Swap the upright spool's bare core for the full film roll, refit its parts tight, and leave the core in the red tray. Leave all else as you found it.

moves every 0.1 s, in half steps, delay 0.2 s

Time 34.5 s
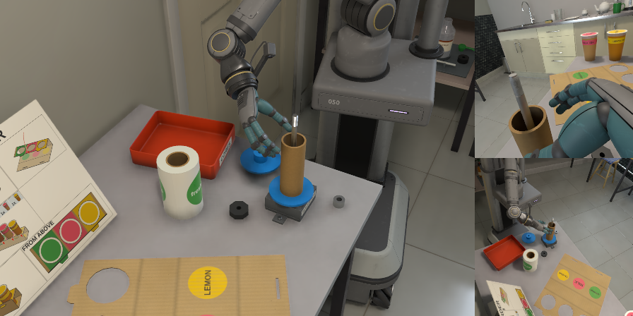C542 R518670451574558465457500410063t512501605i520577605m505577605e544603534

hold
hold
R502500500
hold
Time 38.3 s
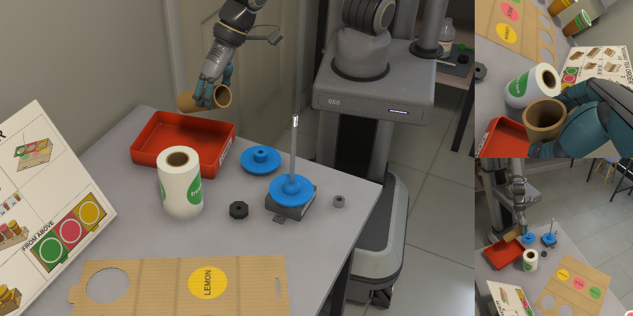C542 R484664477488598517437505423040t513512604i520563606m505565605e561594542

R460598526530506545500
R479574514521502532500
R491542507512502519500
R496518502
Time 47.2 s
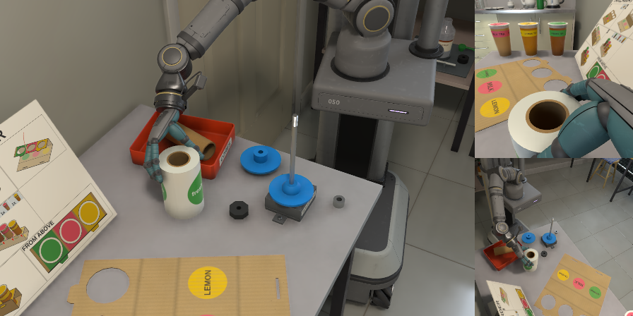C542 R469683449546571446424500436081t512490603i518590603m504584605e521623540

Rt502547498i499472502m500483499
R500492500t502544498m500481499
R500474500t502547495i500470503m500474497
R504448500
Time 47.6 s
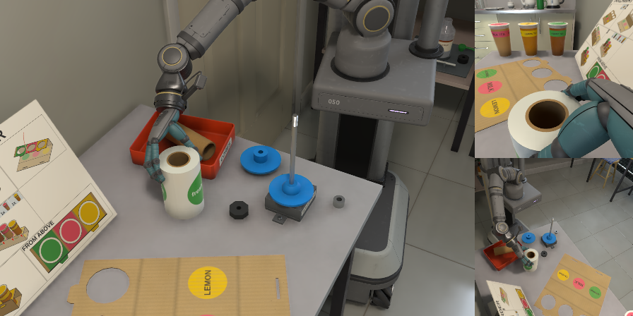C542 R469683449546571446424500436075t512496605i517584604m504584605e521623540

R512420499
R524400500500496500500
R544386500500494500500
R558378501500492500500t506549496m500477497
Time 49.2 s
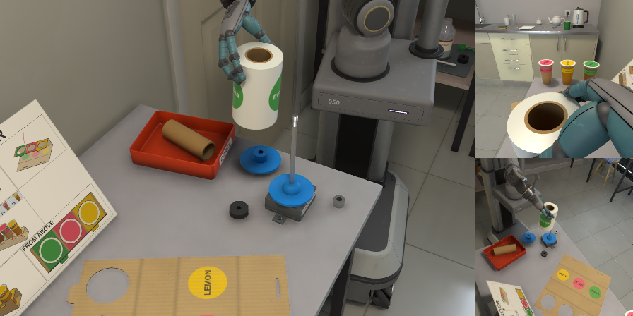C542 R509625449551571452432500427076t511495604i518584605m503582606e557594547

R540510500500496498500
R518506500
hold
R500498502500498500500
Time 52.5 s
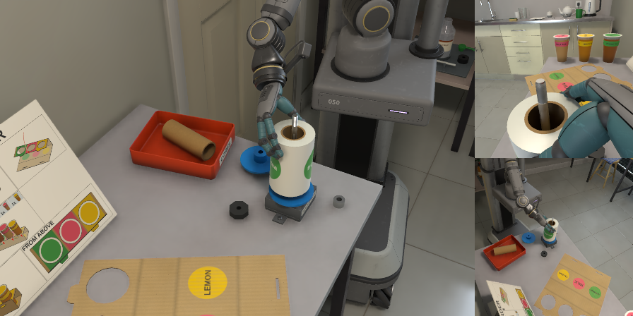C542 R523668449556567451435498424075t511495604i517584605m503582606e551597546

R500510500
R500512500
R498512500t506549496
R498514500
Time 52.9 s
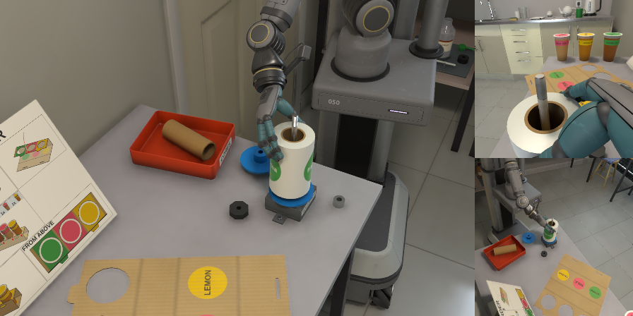C542 R523670449556567451435498424075t511495604i517584605m503582606e550597546

R498514500
R500510500
hold
hold
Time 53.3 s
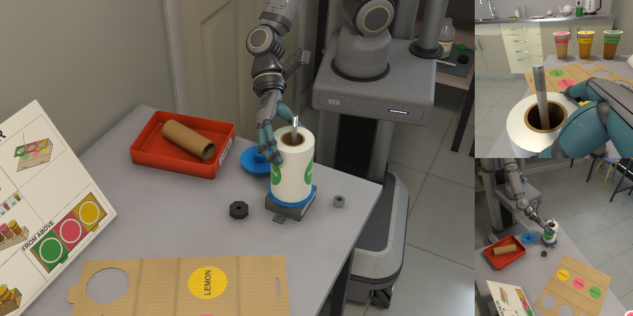C542 R523673449556567451435499424076t513495604i517584605m503582606e548598545

hold
Rt502544498i500473502m500479499
Rt502545497i500476502m500478497
Rt501533501i500485503m500487500
R498502500t500512503i501495502m501494501
Rt500499501i502503500m501504500
Rt500497499i502502499m502508499
Rm501507499
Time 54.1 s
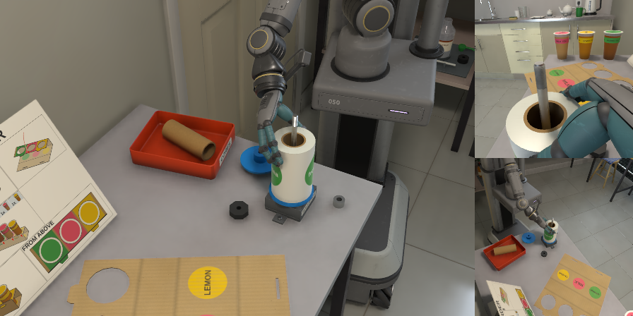C542 R523673449556567451435498424079t513493604i518587605m504582606e548598545

hold
Rt499502501
Rt499502501
R498496504i499499501
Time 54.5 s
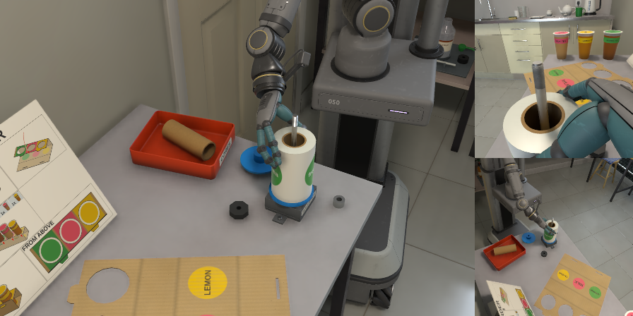C542 R522673449555567451435498424081t514489603i520590604m505589606e548598545

R483478516t499503501
R466460529t499504501
R453442540
R452442545502496504500t500501500i500501500
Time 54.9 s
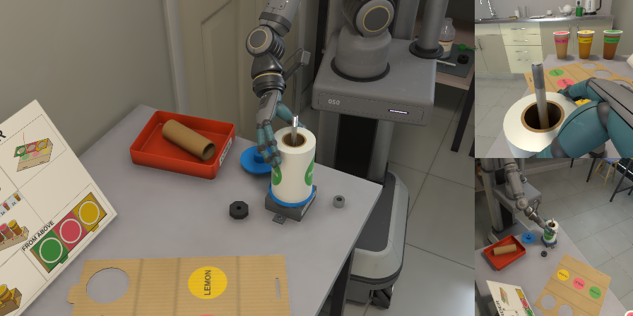C542 R522672449556567451435499424081t513488603i520589604m505589606e548598546

R456458546506482518500t500499500
R462480548511468533500
R474512549514456545500
R483538552517450551500
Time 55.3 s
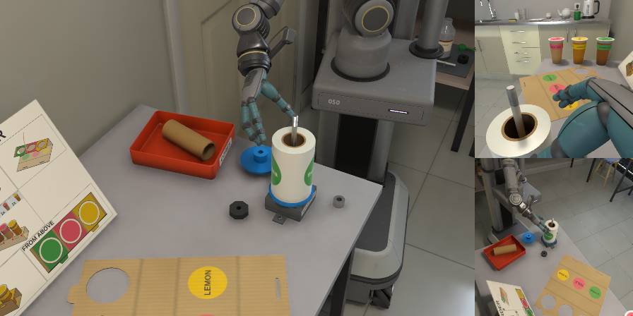C542 R514664456555569453437497422081t512491603i520589604m505589606e552596548

R489558553517446553500
R493570555517446553500
R495576557517446553500
R497580555517448553500t500499500
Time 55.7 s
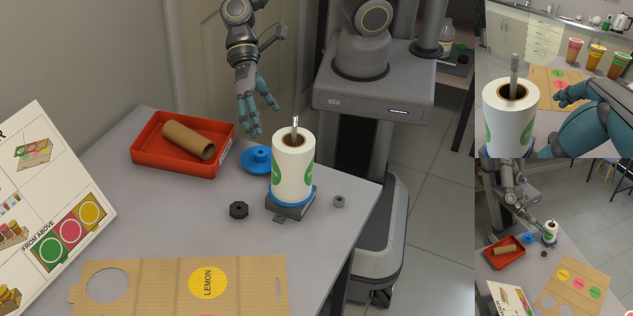C542 R511668465544586472461490408081t512490603i520589604m505589606e551596549

R499582550517448553500
R502582544515448551500
R503576532514456545500
R502566520511466535500
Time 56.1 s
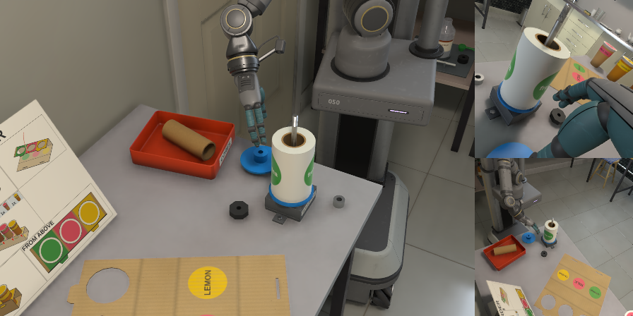C542 R509681475522597491492492401081t512489603i520589604m505589606e549597549

R501544508506480522500
R500522502503490510500
hold
hold
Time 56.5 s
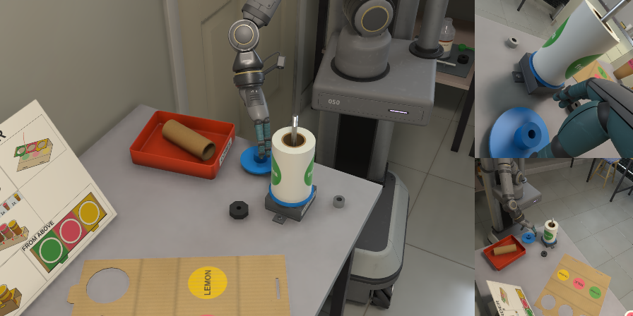C542 R509693479502600499515499401081t512489603i520589604m505589606e546598548

R500500500
Rt500502501i500499500
R500512500t500508501i500494501m500494499
R502532498t500513501i500489501m500489500
R502546498t500512501i500486501m500488500
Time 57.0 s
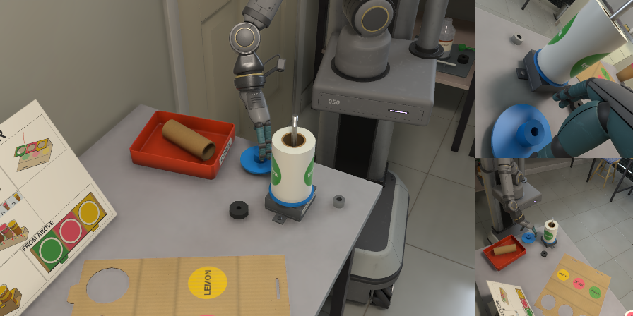C542 R509694479500600500516500401081t512490604i520588605m505589605e546599548

R500548498t500512500i500488500m500488500
R500536500t500501500i500501500m500499500
R500520500t501513499i500496500m500494499
Rt500503500i500498500m500497500
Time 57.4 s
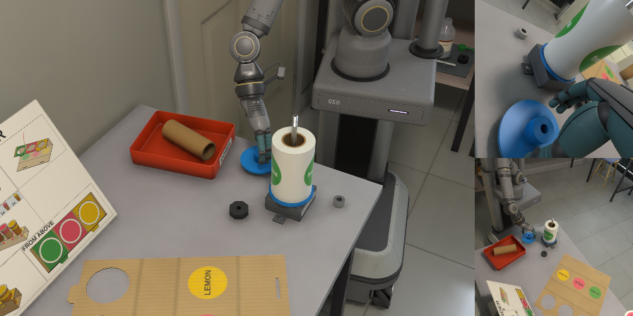C542 R509699479500600500516500401059t512504605i519574606m505576605e542601547

Rt500503500m500495500
Ri501497500m500497501
Rt501515498i500494500m500493499
Rt500502500i500498500m500497500
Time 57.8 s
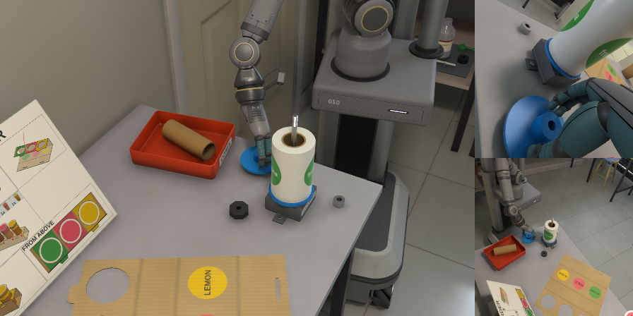C542 R509702479500600500516500401049t513510605i520572606m505571605e540602547

Rt500505500i500495500m500493500
Rt499506501i500490500m500490501
Rt500510500i500488500m500488500
Rt500503499i500494499m500497499
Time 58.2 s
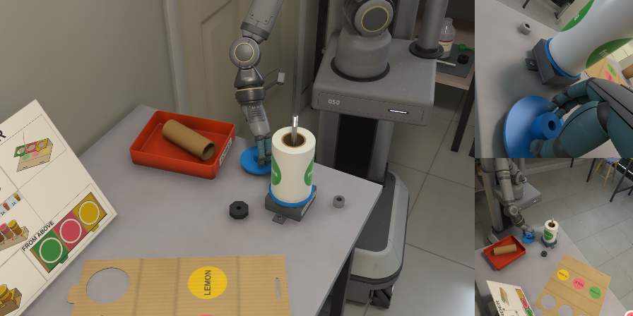C542 R509702479500600500516500401037t513516605i520566606m505564605e540602547

Rt501508498i500497499m500497498
Rt501515495i499496498m500494497
Rt501516496i499495499m500493498
R500494498t501515496i499493499m500492498
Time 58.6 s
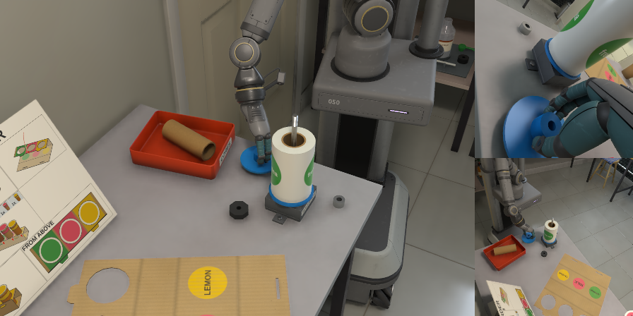C542 R509702479500600500516500401026t513521604i520559605m505559605e540602547

R500468498i499492498
R500436498m500491497
R500404500
R500382500t500512497i499495499m500493498
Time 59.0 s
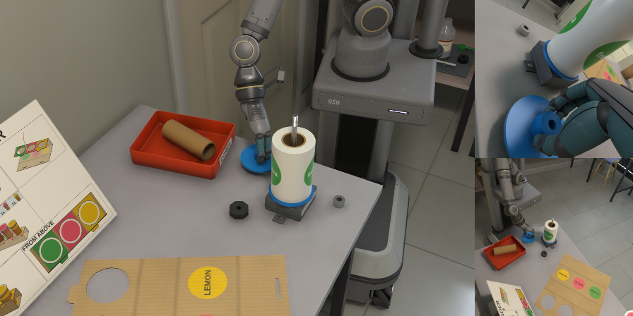C542 R509698479500600500516500401024t513522604i520559605m505559605e543600547

R500370498
R503366494t500514497i499494499
R507366487t501515495i499492498m500491497
R510368481t501517495
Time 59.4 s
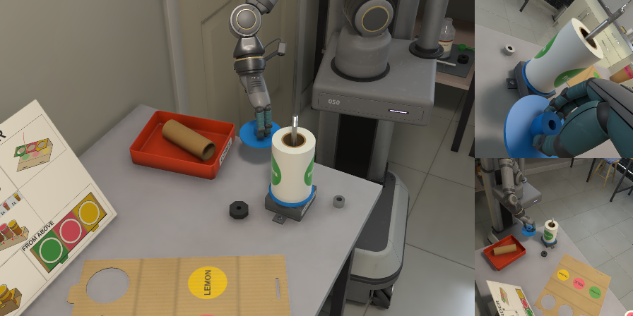C542 R509681479500600500516500401025t513522604i520559605m505559605e552596548

R515370470
R520374458m500490497
R525380446i499492498
R530388435
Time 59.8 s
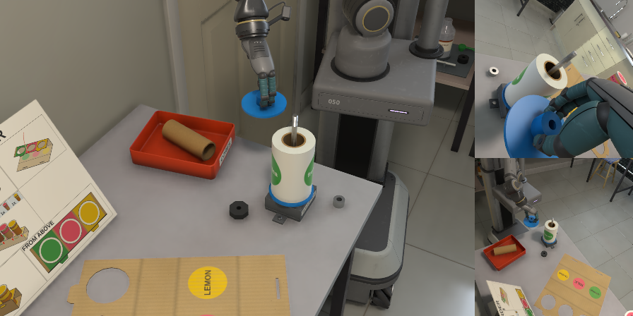C542 R511659476500600500516500401024t513522604i520559605m505559605e561593549

R537400420
R542418410
R547452399
R547486399
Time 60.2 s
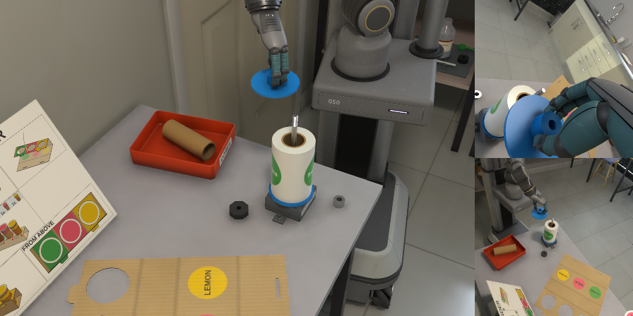C542 R516642465500600500516500401024t513522604i520559605m506559605e562593548

R535522423
R522542452e478510484
R510538479
hold
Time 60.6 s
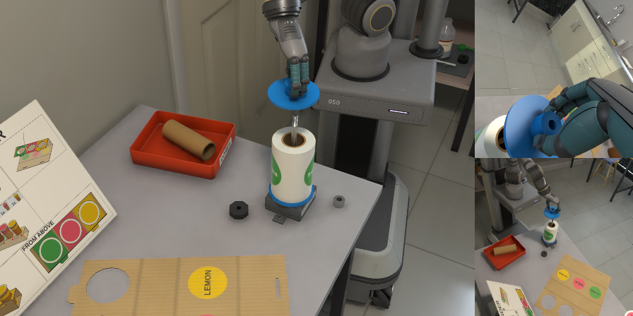C542 R523640450500600501516500401024t513522604i520559605m506559605e557595542

hold
hold
hold
hold
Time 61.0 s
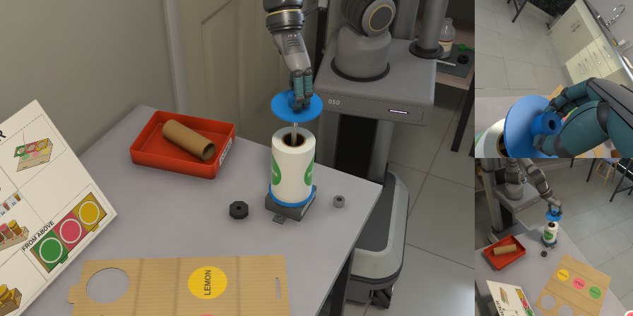C542 R524644449500600500516500401024t513522604i520559605m506559605e556596542

R498502500498500502500
R496506502496500504500
R496510502
R496512502
R498514500
R500514500
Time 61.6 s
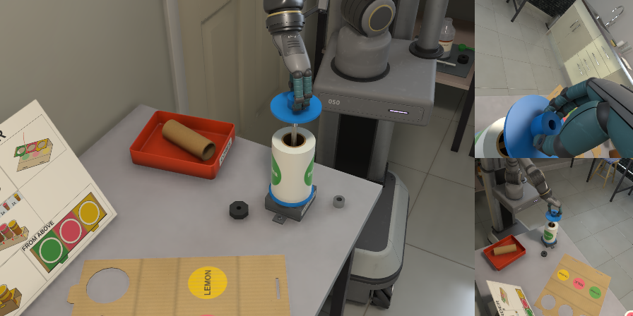C542 R523645449498600498516499401024t513522604i520559605m506559605e556595542

R500514498
R500514498
R500516500
R500514500
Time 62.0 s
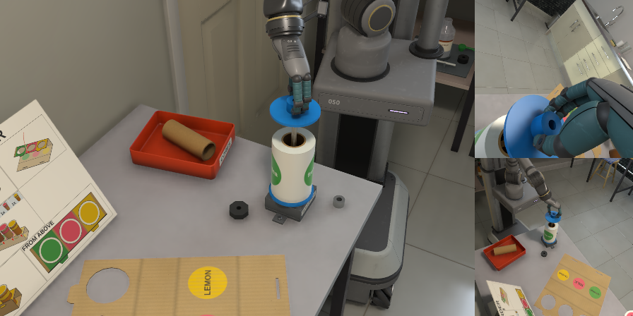C542 R523647449498600498516499401024t513522604i520559605m506559605e556595542

R500510500
hold
hold
hold
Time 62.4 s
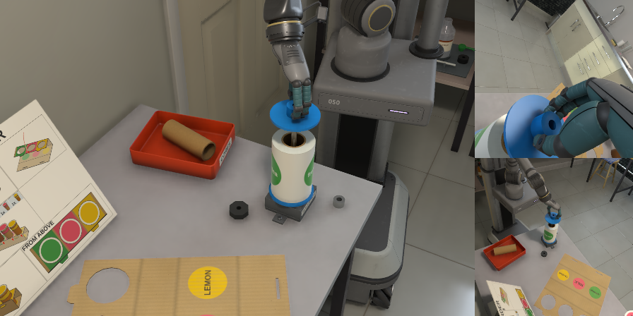C542 R523649449498600498516499401024t513522604i520559605m506559605e556595542

R498522500
R498544500
R498560500
R498562500
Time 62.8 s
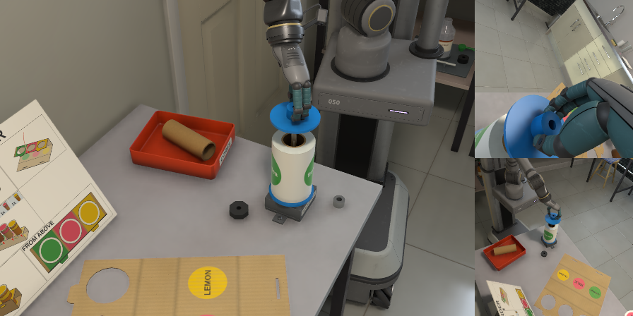C542 R523652449498600498516499401024t513522604i520559605m506559605e556596542

R500554500
R500542500
R500526500
hold
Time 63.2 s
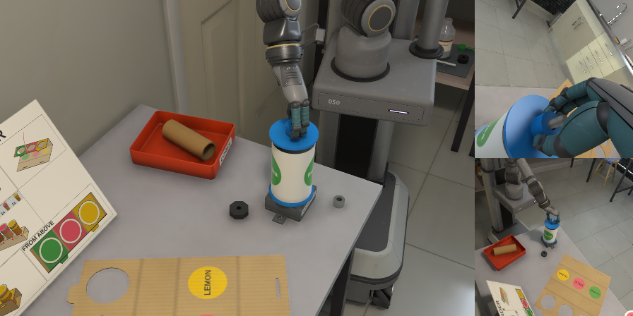C542 R523660449498600498516499401024t513522604i520559605m506559605e554596542

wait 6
R500502498
hold
hold
hold
R498500500500496500500t500509498i499496499m500495498
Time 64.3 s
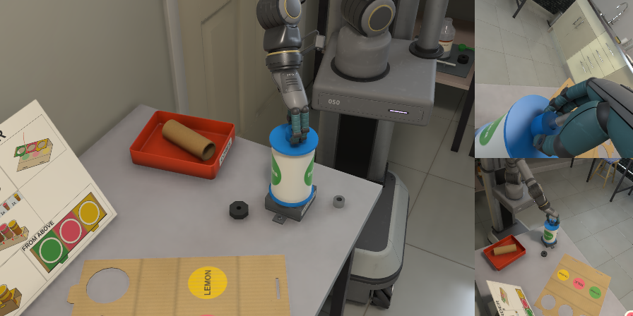C542 R523663449498600498516499401024t513522604i520559605m506559605e553597541

R498500500500494500500t500499500i500499500m500499500
Ri500501500m500501500
Rt500499500i500502500m500502500
Rt500499500i500503500m500502500
R500494500t500498500i500503500m500503500
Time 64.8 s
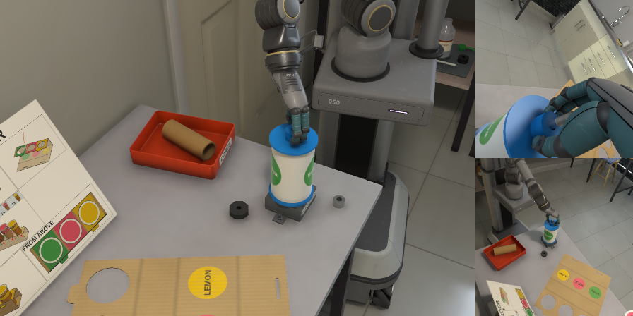C542 R523663449498600498518499402027t513520604i520560605m506560605e553597541

R500472500t500492500i500507500m500507500
R500446500i500505500m500506500
R500426500
R504418500m500501500
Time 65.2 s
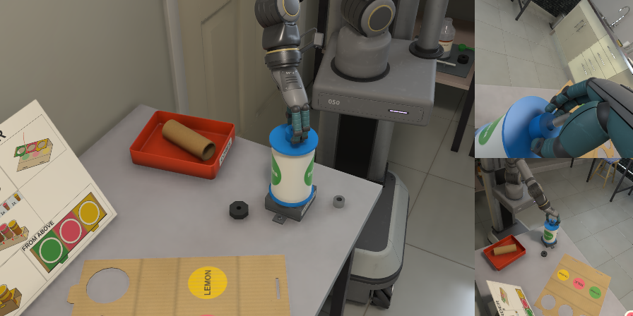C542 R523661449498600498519499402037t513516604i520565605m506565605e553597541

R520420498500504500500
R542434496500510500500
R566478496502514500500
R582528495502516498500
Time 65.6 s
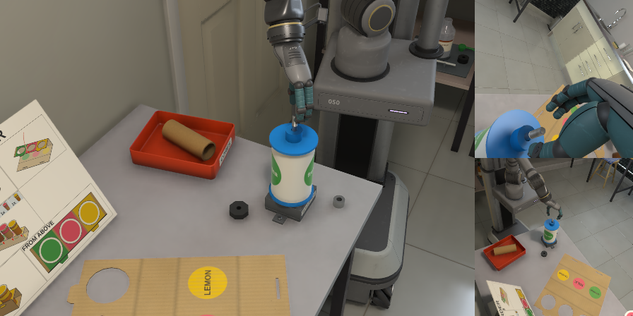C542 R525648449498600498517498402042t513512604i520567605m506567605e556595542

R584574494502516498500
R574602495500516498500
R562618498500516498500
R550624499500516498500
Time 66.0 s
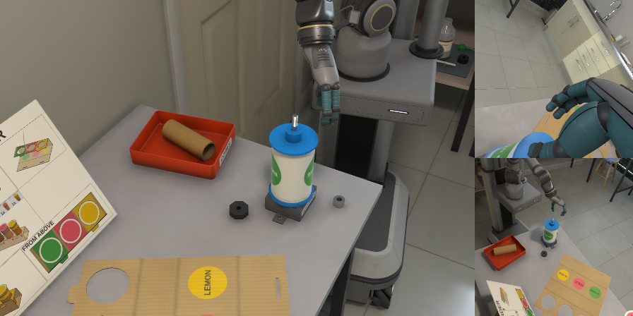C542 R537652448499600499509499400043t513512604i520567605m506567605e564593544

R540628498502516498500
R532632499502516500500
R522634498500514500500
R514632501500514500500
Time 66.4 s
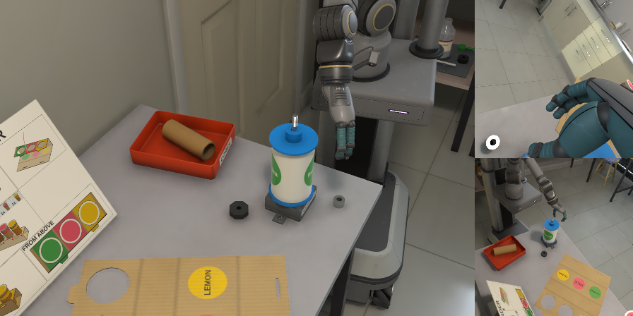C542 R546673448500600500500500400043t513512604i520567605m506567605e564593543

R508616499500512498500
R504594502500510498500
R502560500500506500500
R498532500
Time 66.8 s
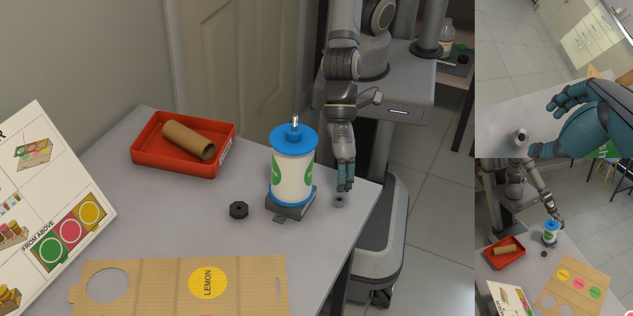C542 R548693447500600500492500400043t513512604i520567605m506567605e559597535

hold
hold
hold
hold
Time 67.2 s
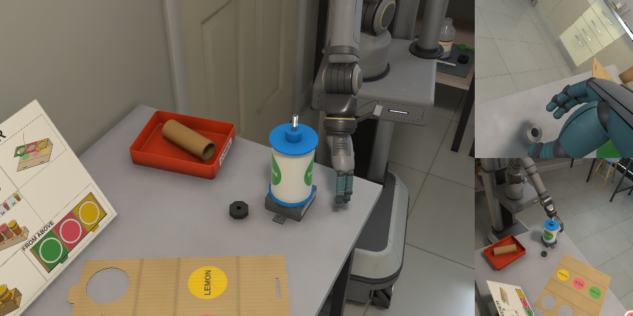C542 R548699447500600500490500401043t513512604i520567605m506567605e558599531

R500516500
R500534500
R500544500
R500540500
R500526500
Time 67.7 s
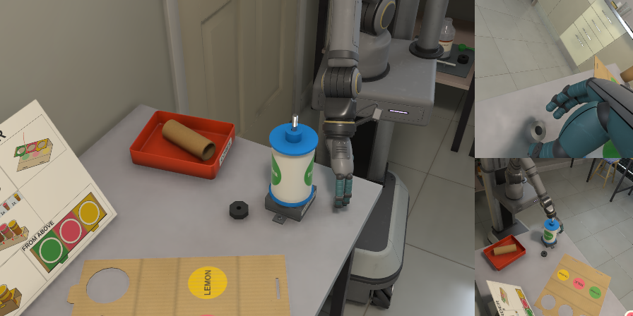C542 R548703447500600500490500401043t513512604i520567605m506567605e556600528

R498514500
hold
hold
hold
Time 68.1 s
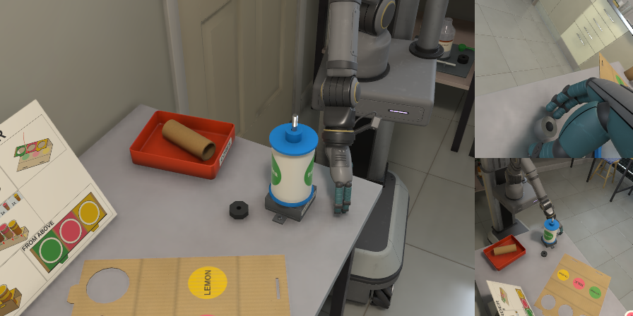C542 R548706447500600500490500401043t513512604i520567605m506567605e555602526

Rt500503500i500497500m500497500
Rt500509500i500492500m500491500
Rt500512500i500488500m500488500
Rt500511500i500488500m500487500
Rt500510500i500490500m500494500
Rt500503500i500495500m500494500
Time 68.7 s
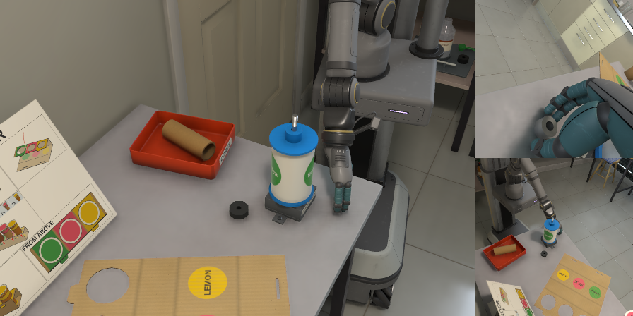C542 R548707447500600500490500401028t513519604i520560605m506560606e555602526

Rt500502499i499499499m500497498
Rt501509497i498496498m499493497
Rt502517494i498494498m499492496
Rt502518494i499493498m499491497
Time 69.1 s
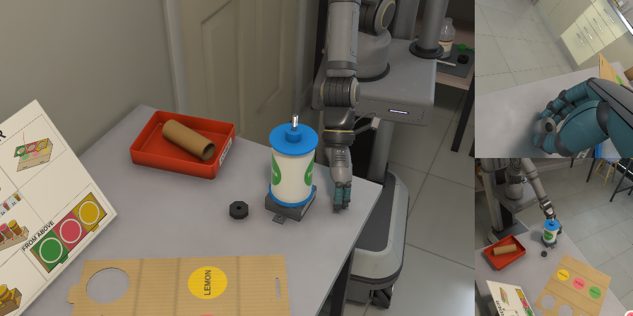C542 R548706447500600500490500401017t513523605i521552605m506553606e555602526

R500494500t501518494i499492498m500490496
R500470500500498500500i499491497
R500438500
R498404500500494500500
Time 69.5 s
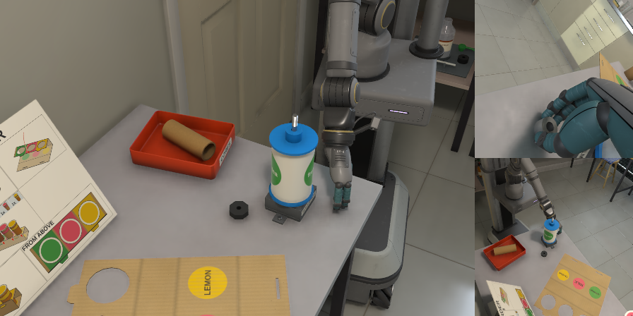C542 R548706447500600500490500401015t513525604i520552605m505553606e555602526

R500382500500490500500
R500368500500488500500
R500364500500488500500
R498362500502486500500
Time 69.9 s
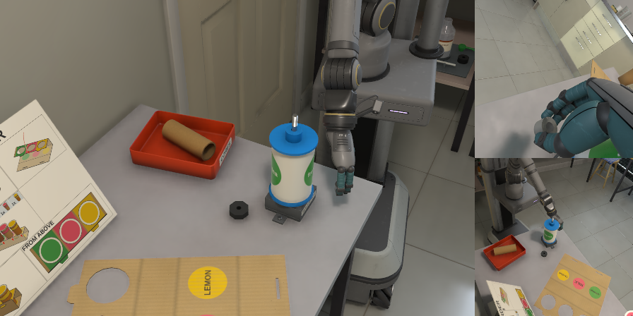C542 R548694447500600500493500400015t513525604i520551605m506553606e558597534

R494362501502486498500
R480364500500486498500
R466370501500486498500
R442380503500486500500
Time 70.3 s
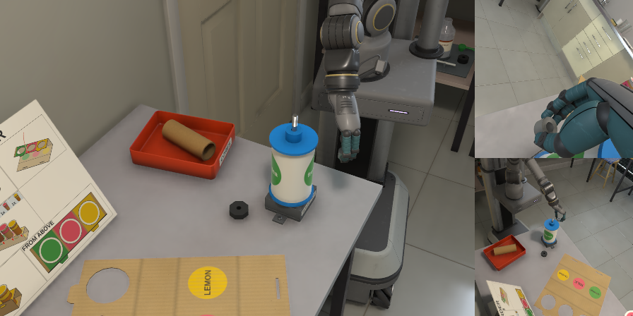C542 R548672447500600500500500400015t513525604i520551605m506553606e564593543

R420396505500486500500
R398416505500486500500
R390438506500486500500
R408478504500488500500
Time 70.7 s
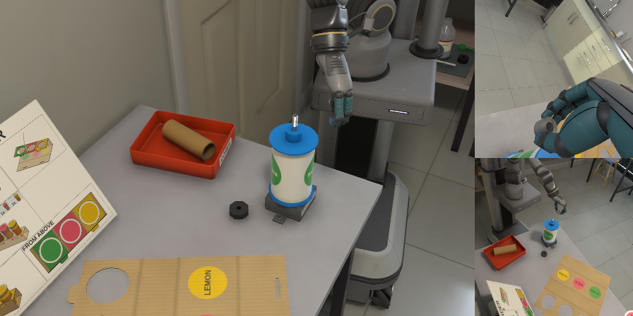C542 R540652448500600500508500400015t513525604i520551605m506553606e565593545

R438514504500490500500
R468526501
hold
hold
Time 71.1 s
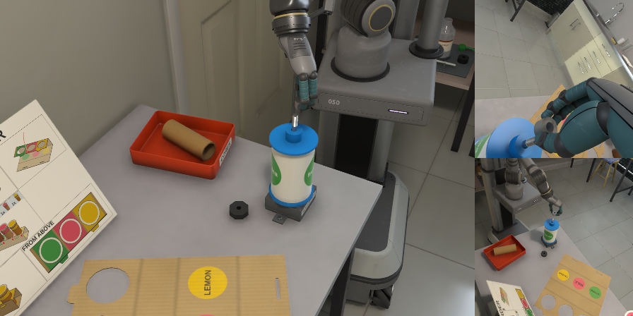C542 R525646449500600500515500401015t513525604i520551605m506553606e557595542

hold
hold
hold
R500504498
